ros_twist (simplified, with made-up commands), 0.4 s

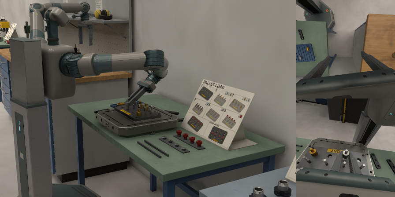R 338 -339 134, -77 15 -62, 19 98 0, 25. L 540 468 394, 0 0 -100, 0 100 0, 128. Base. Camera -980 -2135 703, 61 75 -24, 78 -63 0

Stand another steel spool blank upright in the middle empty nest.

right_twist: {linear: {x: -0.002, y: 0.000, z: -0.042}, angular: {x: 0.00, y: 0.00, z: 0.00}}
right_gripper: {position: 0.000}
left_twist: {linear: {x: 0.000, y: 0.000, z: 0.000}, angular: {x: 0.00, y: 0.00, z: 0.00}}
left_gripper: {position: 0.128}
cmd_vel: {linear: {x: 0.000, y: 0.000}, angular: {z: 0.000}}
